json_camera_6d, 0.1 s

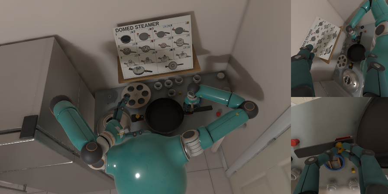R 302 75 1361, 13 53 84, -99 2 14, 8, tips 0 -12 143, 12 14 145, -12 12 146. L -51 79 837, 53 -44 73, 45 87 21, 126, tips 0 75 145, 12 -74 147, -12 -74 147. Base. Camera 2178, -12 -52 -85
{"right": {"position": [0.302, 0.075, 1.361], "rotation": [-0.062, 0.850, -0.522, -0.989, 0.017, 0.144], "gripper": 0.008, "thumb": [0.000, -0.012, 0.143], "index": [0.012, 0.014, 0.145], "middle": [-0.012, 0.012, 0.146]}, "left": {"position": [-0.051, 0.079, 0.837], "rotation": [0.724, -0.215, -0.656, 0.446, 0.871, 0.207], "gripper": 0.126, "thumb": [0.000, 0.075, 0.145], "index": [0.012, -0.074, 0.147], "middle": [-0.012, -0.074, 0.147]}, "base": [0.000, 0.000, 0.000]}

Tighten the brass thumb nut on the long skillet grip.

{"right": {"position": [0.303, 0.075, 1.362], "rotation": [-0.066, 0.851, -0.521, -0.989, 0.013, 0.146], "gripper": 0.000, "thumb": [0.000, -0.006, 0.140], "index": [0.012, 0.008, 0.143], "middle": [-0.012, 0.008, 0.143]}, "left": {"position": [-0.051, 0.079, 0.837], "rotation": [0.724, -0.215, -0.656, 0.446, 0.871, 0.206], "gripper": 0.126, "thumb": [0.000, 0.075, 0.145], "index": [0.012, -0.074, 0.147], "middle": [-0.012, -0.074, 0.147]}, "base": [0.000, 0.000, 0.000]}
